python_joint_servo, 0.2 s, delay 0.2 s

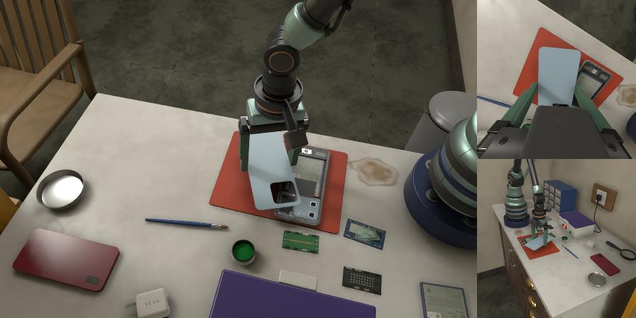R joints 41 21 129 29 71, 250 -215 44, 1 -1 -100, -93 37 -1, 75. Camera 504 103 582, -31 -52 -80, -86 51 0
arm.servo_j([0.711, 0.371, 2.248, 0.512, 1.244])
arm.gripper.move(0.075)

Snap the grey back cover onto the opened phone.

arm.servo_j([0.707, 0.275, 2.487, 0.375, 1.627])
arm.gripper.move(0.073)
